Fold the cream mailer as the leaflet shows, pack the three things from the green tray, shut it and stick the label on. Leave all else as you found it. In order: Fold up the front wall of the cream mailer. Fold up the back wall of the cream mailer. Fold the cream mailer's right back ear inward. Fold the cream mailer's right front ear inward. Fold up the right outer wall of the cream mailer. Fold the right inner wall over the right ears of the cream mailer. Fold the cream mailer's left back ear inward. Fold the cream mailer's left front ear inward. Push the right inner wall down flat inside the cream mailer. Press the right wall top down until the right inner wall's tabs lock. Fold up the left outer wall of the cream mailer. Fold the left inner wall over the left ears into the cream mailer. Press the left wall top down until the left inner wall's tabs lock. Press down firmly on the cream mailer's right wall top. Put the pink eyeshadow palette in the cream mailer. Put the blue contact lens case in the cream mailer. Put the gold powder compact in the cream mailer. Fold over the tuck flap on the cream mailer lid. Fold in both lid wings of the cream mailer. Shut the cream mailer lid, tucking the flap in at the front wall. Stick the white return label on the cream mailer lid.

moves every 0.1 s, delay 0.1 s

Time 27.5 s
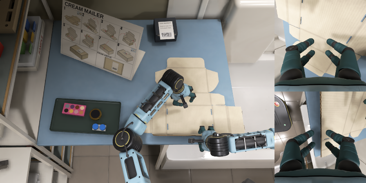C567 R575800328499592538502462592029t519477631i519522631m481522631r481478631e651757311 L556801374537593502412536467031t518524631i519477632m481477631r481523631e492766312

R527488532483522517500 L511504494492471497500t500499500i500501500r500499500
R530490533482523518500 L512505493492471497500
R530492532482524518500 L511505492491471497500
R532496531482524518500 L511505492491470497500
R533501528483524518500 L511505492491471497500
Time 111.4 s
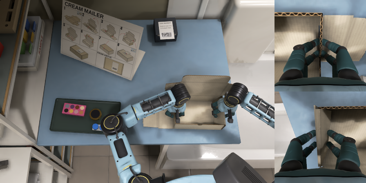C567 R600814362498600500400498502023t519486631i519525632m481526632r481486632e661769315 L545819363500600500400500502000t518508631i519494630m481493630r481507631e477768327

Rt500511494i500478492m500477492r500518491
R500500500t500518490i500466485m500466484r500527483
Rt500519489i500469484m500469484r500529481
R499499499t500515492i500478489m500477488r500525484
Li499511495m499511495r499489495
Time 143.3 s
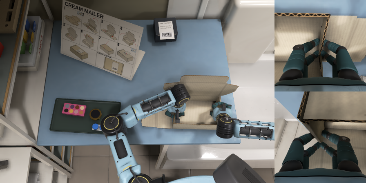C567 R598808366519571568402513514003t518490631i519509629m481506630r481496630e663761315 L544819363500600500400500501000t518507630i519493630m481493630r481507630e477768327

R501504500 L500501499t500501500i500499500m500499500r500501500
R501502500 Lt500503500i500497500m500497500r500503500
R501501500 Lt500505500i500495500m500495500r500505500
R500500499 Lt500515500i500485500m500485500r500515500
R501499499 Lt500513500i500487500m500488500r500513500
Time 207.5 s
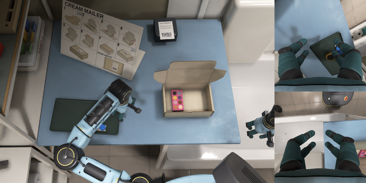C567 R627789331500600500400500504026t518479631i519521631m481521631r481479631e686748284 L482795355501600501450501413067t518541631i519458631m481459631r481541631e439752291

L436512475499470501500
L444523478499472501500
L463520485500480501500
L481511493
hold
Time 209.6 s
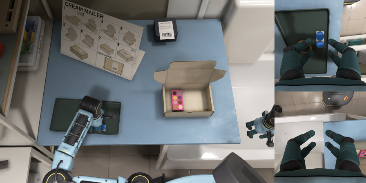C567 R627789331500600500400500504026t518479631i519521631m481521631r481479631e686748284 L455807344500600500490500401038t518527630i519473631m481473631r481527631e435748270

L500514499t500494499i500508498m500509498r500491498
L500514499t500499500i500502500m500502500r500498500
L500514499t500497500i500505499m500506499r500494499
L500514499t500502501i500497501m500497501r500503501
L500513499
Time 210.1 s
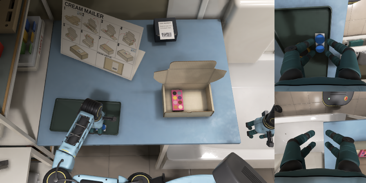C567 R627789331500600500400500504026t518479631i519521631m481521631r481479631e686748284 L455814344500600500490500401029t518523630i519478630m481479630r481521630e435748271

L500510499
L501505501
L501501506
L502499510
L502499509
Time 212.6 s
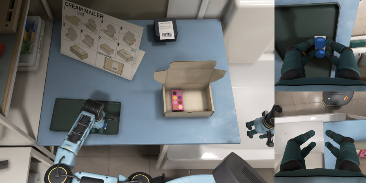C567 R627789331500600500400500504026t518479631i519521631m481521631r481479631e686748284 L456820346500600500490500401023t518519630i519480630m481480631r481520631e435750274

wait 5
L501498499
L501489499
L500478499
L500467499500504500500
L501459499500508500500
L503454500500512500500
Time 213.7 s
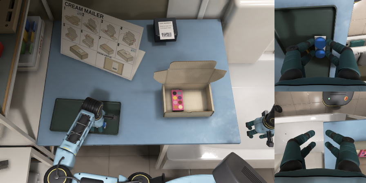C567 R627789331500600500400500504026t518479631i519521631m481521631r481479631e686748284 L456813346500600500489500401023t518519630i519480630m481480631r481520631e435749273

L508453501500515500500
L523465505499518500500
L539479510499519500500
Re500501500 L552492514499519500500e507507537
L557497516500518500500e510507542
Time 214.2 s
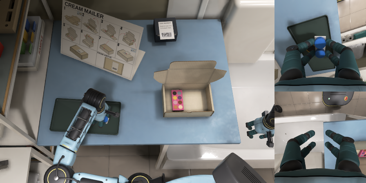C567 R627789330500600500400500504026t518479631i519521631m481521631r481479631e686748284 L462797348500600500466500406023t518519630i519480630m481480631r481520631e435749277

Re500497499 L559499516500518500500e513506544
L559499515500518500500e517507545
L559499515500519499500e522506547
L559499515500519499500
L559499516501519499500
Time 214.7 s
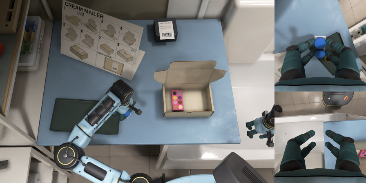C567 R627789331500600500400500504026t518479631i519521631m481521631r481479631e686748284 L488796356499600499441499419023t518519630i519480630m481480631r481520631e442752296

L559499516501518499500
L559499515501518499500
L559499515501519500500
L559499515501519500500
L559500515500519499500e545498534
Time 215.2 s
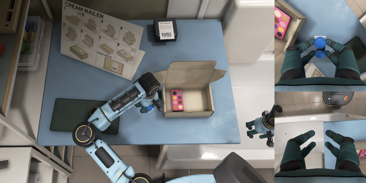C567 R627789331500600500400500504026t518479631i519521631m481521631r481479631e686748284 L514796364500600500420499439023t518519630i519480630m481480631r481520631e456754316

L559500515500518499500
L558499516501518499500
L558499516501518499500
L558499516501518499500
L557500515501519499500
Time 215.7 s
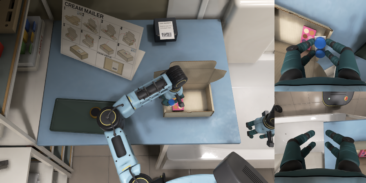C567 R628789331500600500400500504026t518479631i519521631m481521631r481479631e686748284 L540796372499600499407499464023t518519630i519480630m481480631r481520631e478753330

L555503514501519499500
L548508513501519499500
L538513510501517499500
L523511506501512499500
L509506503
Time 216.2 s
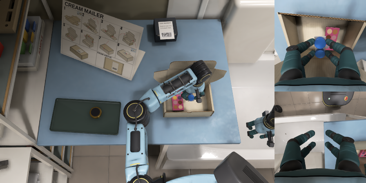C567 R628789331500600500400500504026t518479631i519521631m481521631r481479631e687748284 L564798378499600499400499492023t518519630i519480630m481480631r481520631e501753335

hold
hold
hold
hold
hold
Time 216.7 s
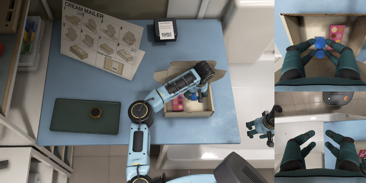C567 R628789331500600500400500504026t518479631i519521631m481521631r481479631e686748284 L566800379500600500400500497023t518519630i519480630m481480631r481520631e504753335

hold
L497500499
hold
hold
L499499499
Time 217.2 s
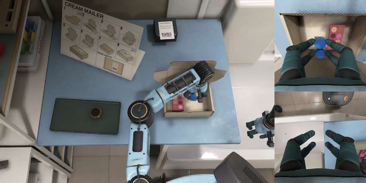C567 R628789331500600500400500504026t518479631i519521631m481521631r481479631e687748284 L566800379500600500400500497023t518519630i519480630m481480631r481520631e504753335

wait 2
L499512498
L500524498e500509499
L500534498e501512499
L499534499
L499532499
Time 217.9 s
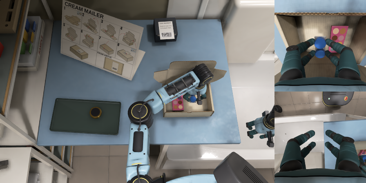C567 R628789331500600500400500504026t518479631i519521631m481521631r481479631e687748284 L566807379500600500400500497023t518519630i519480630m481480631r481520631e504756335

L499528499
L499521499
L499515499
L499510499
L499506499
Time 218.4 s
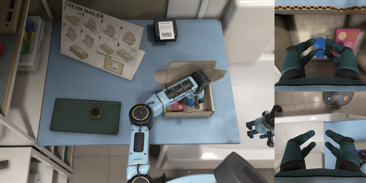C567 R628789331500600500400500504026t518479631i519521631m481521631r481479631e687748284 L566818379500600500400500497023t518519630i519480630m481480631r481520631e504761334

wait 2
Lt500495498i500509497m500509497r500491497
Lt500498499i500503499m500503499r500497499
Lt500501500i500499500m500499500r500501500
Lt500503500i500497500m500497500r500503500
Lt500505500i500495500m500495500r500505500
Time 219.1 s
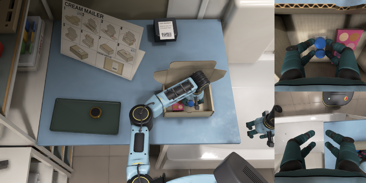C567 R628789331500600500400500504026t518479631i519521631m481521631r481479631e686748284 L566820379500600500400500497026t518521630i519479630m481479631r481522631e504762334

Lt500518500i500482500m500482500r500518500
Lt500519500i500481500m500481500r500518500
Lt500514500m500486500
Li500493500m500493500
hold
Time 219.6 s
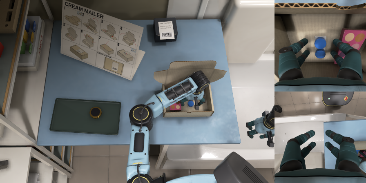C567 R628789331500600500400500504026t518479631i519521631m481521631r481479631e687748284 L566820379500600500400500497064t518540631i519460631m481460631r481539631e504762334

hold
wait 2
L499497499
L499492499
L499479498
L499465498
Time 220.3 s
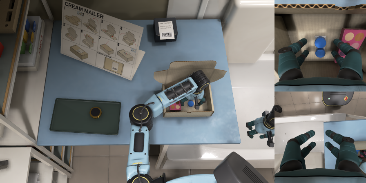C567 R628789331500600500400500504026t518479631i519521631m481521631r481479631e687748284 L566819379500600500400500497066t518541631i519459631m481459631r481541631e504761334

L499451499
L495445499
L476458496e478481501
L453477493500501500500
L437491491
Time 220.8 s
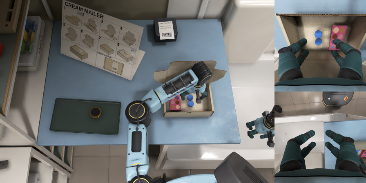C567 R628789331500600500400500504026t518479631i519521631m481521631r481479631e687748284 L562799379500600500400500497066t518541631i519459631m481459631r481541631e501754335

L431496491
L430497490499501501500
L431497490
L432497490499501501500e449498476
L431497490e449497471
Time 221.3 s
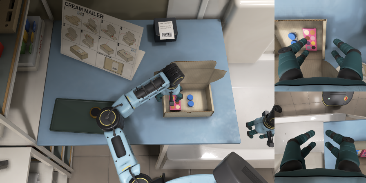C567 R628789331500600500400500504026t518479631i519521631m481521631r481479631e687748284 L533797375500600501400500499066t518541631i519459631m481459631r481541631e475754329

L431497490499501500500e454497469
L431498490e458499467
L431497490499501501500e462497466
L431498490e465498464
L432496490500501501500e469496464
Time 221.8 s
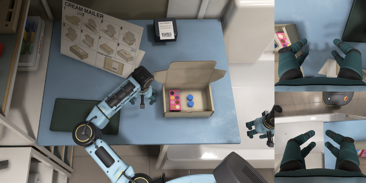C567 R627789331500600500400500504026t518479631i519521631m481521631r481479631e687747284 L503796370500600500400500501066t518541631i519459631m481459631r481541631e454753314

L432496491
L432497490500501500500
L432497490
L433497490500501501500
L434500491500501501500
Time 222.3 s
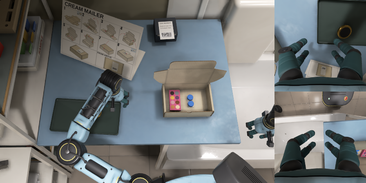C567 R627789331500600500400500504026t518479631i519521631m481521631r481479631e687748284 L472795366501600501400501502066t518541631i519459631m481459631r481541631e442751298

L439512491
L447523492499501501500
L465520494
L483511497
hold
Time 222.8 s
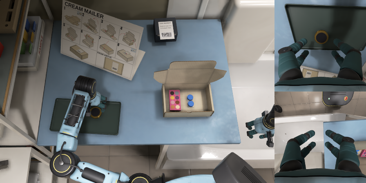C567 R627789331500600500400500504026t518479631i519521631m481521631r481479631e686748284 L450801363501600500400501503066t518541631i519459631m481459631r481541631e438751288

hold
hold
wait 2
L501499499
L502499499
hold
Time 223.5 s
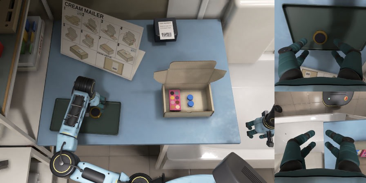C567 R627789331500600500400500504026t518479631i519521631m481521631r481479631e686748284 L449801363500600500400500503066t518541631i519459631m481459631r481541631e438751287

hold
hold
L501514497
L500529496
L500536496
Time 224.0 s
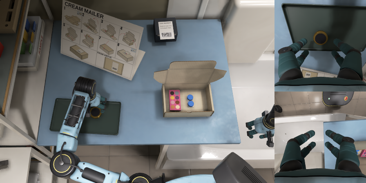C567 R627789331500600500400500504026t518479631i519521631m481521631r481479631e686748284 L450802363500600500400500503066t518541631i519459631m481459631r481541631e438751287

L500533498501500500500
L500527499
L500522499
L501517499
L501512499
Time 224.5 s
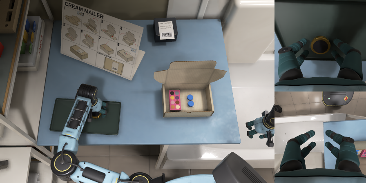C567 R627789331500600500400500504026t518479631i519521631m481521631r481479631e686748284 L449817362500600500400500503066t518541631i519459631m481459631r481541631e438754287

L501507499
L500503499
hold
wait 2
Lt500494500i500505500m500505500r500494500
hold
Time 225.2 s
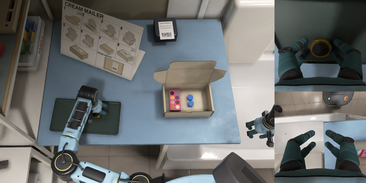C567 R627789331500600500400500504026t518479631i519521631m481521631r481479631e686748284 L449820362500600500400500503066t518541631i519459631m481459631r481541631e438754287

Li500505500m500505500
Lt500495500i500505500m500505500r500495500
Lt500495500i500505500m500505500r500495500
Lt500495500i500505500m500505500r500495500
Lt500495500i500505500m500505500r500495500
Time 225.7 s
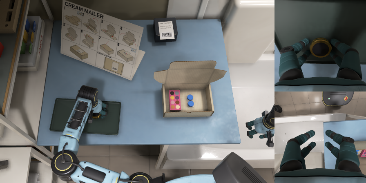C567 R627789331500600500400500504026t518479631i519521631m481521631r481479631e686748284 L449820362500600500400500503051t518533631i519466631m481466631r481534631e438754287

Lt500496500i500505500m500505500r500495500
Lt500496500i500505500m500505500r500495500
Lt500501500i500501500m500500499r500501500
Lt500497500i500505499m500506499r500495499
Lt500494499i500510498m500511498r500490498
Lt500491498i500513497m500515497r500485497
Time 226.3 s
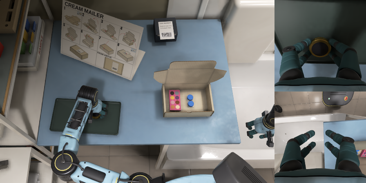C567 R627789331500600500400500504026t518479631i519521631m481521631r481479631e686748284 L449820362500600500400500503042t518529631i519470631m481469631r481531631e438754287

hold
hold
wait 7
L501493499
L501483499
L501471499500502500500
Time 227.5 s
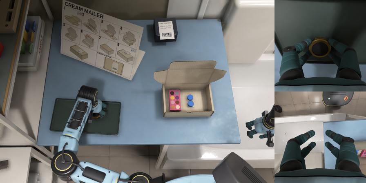C567 R627789331500600500400500504026t518479631i519521631m481521631r481479631e686748284 L450819362500600500400500503039t519527630i519472631m481470631r481529631e438754287

L500461499500506500500
L502455499500510500500
L506451500500514500500
L518458501500516500500e502493509
L535473503499518500500e504495515
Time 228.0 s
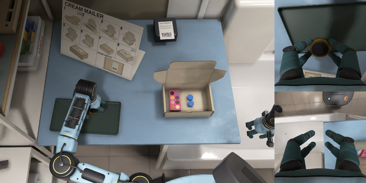C567 R627789331500600500400500504026t518479631i519521631m481521631r481479631e686748284 L450803362500600501401500514039t519527630i519472631m481470631r481529631e438752286

L550487505499518500500
L559496506499518500500
L562498507500518500500
L562499506500518500500
L562499506500518499500
